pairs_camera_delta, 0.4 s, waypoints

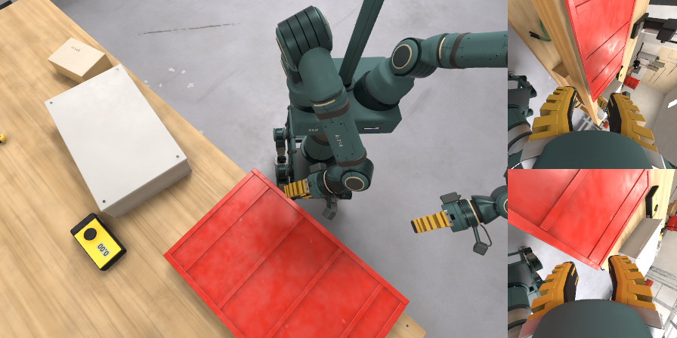R 125 67 866, -65 29 70, -75 -9 -66, 45. L 426 146 768, -79 36 49, -56 -13 -82, 45. Camera 982, -2 -41 -91

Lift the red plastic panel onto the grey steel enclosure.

R: position x=+69 y=+18 z=+63 rotation rx=-9.5 ry=-26.8 rz=+1.0 grip=-1 | L: position x=+34 y=+108 z=+56 rotation rx=-9.0 ry=-18.5 rz=-5.1 grip=-1
